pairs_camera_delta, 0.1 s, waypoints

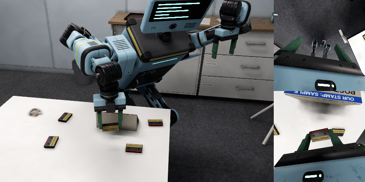R -99 124 974, -2 89 45, 98 -7 18, 61. L 407 -177 1232, -2 89 46, -84 24 -49, 110. Camera 652, 2 -89 -46

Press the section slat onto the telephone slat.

R: position x=+38 y=-50 z=+14 rotation rx=+0.7 ry=-31.0 rz=-15.9 grip=-15 | L: position x=+0 y=+0 z=+0
